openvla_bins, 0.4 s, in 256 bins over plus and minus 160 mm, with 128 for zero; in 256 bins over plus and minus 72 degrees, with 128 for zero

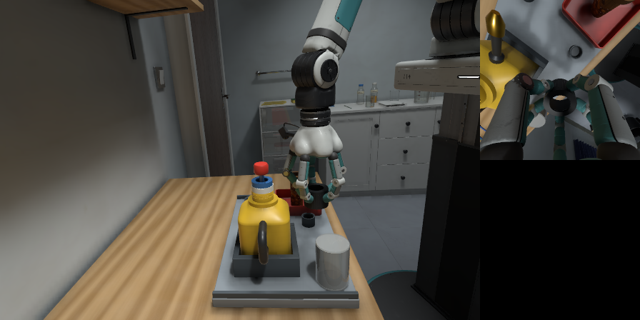R 165 69 620, 9 95 30, 92 4 -38, 45, tips 0 -30 145, 29 -9 145, 19 25 145, -19 25 145, -29 -9 145. Camera 415, -9 -95 -30

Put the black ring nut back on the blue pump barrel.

91 74 99 126 111 123 50 128 128 128 128 128 128 128 128 128 128 128 128 128 128 128
